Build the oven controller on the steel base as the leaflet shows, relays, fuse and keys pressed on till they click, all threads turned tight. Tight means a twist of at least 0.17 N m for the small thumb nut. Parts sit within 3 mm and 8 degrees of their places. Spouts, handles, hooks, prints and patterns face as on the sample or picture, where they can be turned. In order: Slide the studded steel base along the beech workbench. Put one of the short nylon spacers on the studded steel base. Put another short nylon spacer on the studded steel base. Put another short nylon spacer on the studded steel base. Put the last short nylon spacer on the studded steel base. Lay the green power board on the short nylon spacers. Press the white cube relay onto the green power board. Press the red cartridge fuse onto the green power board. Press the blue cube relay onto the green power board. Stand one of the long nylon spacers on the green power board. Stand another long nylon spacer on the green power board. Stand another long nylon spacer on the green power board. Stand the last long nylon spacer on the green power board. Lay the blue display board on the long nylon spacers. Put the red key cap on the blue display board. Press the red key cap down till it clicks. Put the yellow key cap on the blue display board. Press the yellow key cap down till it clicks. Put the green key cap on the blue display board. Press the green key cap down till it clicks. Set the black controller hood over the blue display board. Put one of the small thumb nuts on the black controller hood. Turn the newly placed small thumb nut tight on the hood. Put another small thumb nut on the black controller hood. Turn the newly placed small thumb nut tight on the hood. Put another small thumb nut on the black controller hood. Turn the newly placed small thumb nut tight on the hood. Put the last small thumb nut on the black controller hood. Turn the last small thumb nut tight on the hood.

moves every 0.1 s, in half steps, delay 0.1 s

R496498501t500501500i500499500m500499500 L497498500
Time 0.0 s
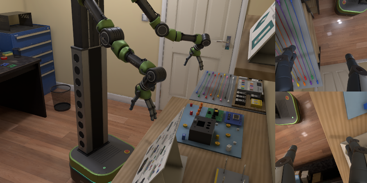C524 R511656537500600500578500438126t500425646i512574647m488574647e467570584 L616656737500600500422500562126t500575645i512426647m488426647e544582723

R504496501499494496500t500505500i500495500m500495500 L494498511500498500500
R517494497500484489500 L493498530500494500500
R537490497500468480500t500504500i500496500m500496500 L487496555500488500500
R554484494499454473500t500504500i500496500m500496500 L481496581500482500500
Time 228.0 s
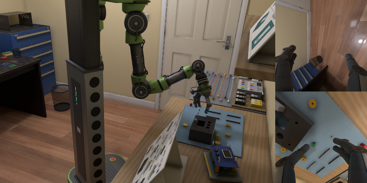C524 R597666579504600502457500590061t500461645i512539646m488539646e508643586 L394711778518574565475567430126t500575645i512426647m488426647e428643679

R491518633500482503500
R493518634500480503500
R491518633498480504500
R491518633500482503500
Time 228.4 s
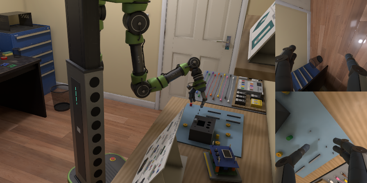C524 R596669603502600501447500585061t500461645i512539646m488539646e510643589 L394711778518574565475567430126t500575645i512426647m488426647e428643679

R492520627500482503500
R491522614500484503500
R495526579
R496528544501494502500
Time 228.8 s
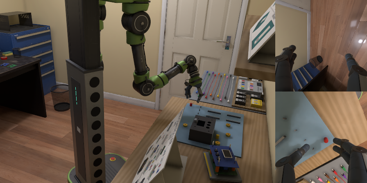C524 R595673623500600499439501579061t500461645i512539646m488539646e513642594 L394712778518574565475567430126t500575645i512426647m488426647e428643679

R499520514
R498510501
hold
hold
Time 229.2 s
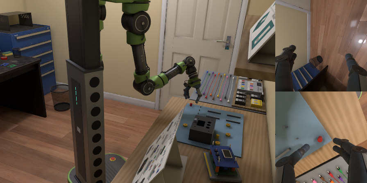C524 R595676625500600500439500579061t500461645i512539646m488539646e513642594 L394711778518574565475567430126t500575645i512426647m488426647e428643679

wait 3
R500500497
hold
hold
R500500497t500508500i500492500m500492500
Rt500512500i500488500m500488500
Rt500512500i500488500m500488500
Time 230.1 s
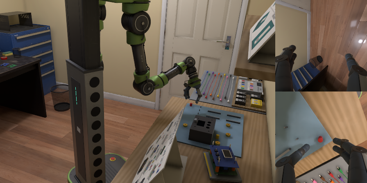C524 R595676625500600500439500579054t500464645i512536646m488535647e513642594 L394711778518574565475567430126t500575645i512426647m488426647e428643679

Rt500512500i500488500m500488500
Rt500507500m500493500
Rt500504499i500497499m500497499
Rt500503500i500498500m500497500
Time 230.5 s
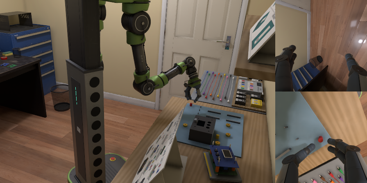C524 R595676625500600500439500579029t500477645i512523646m488523647e513642594 L394711778518574565475567430126t500575645i512426647m488426647e428643679

Rt500501500m500499500
Rt500504499i500497500m500497500
Rt500499500i500499500m500500501
Rt500503500i500499500m500498500
Rt500500501i500498500m500498500
Rt500502500
Rt500500501
R499508496
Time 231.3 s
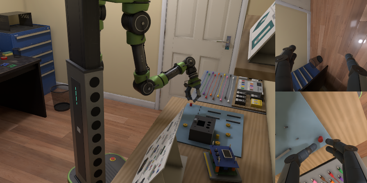C524 R595676625500600500439500579021t500481645i512519646m488519647e513642594 L394711778518574565475567430126t500575645i512426647m488426647e428643679

R500524494
R499536493
R500538494499500498500t500500499
R500528497
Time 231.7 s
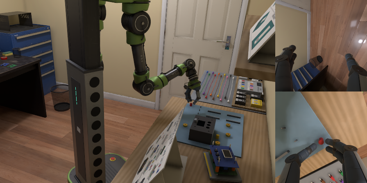C524 R595681624500600500439500579021t500481646i512519646m488519647e512642593 L394711778518574565475567430126t500575645i512426647m488426647e428643679

hold
hold
hold
Rt500504500i500496500m500495500
hold
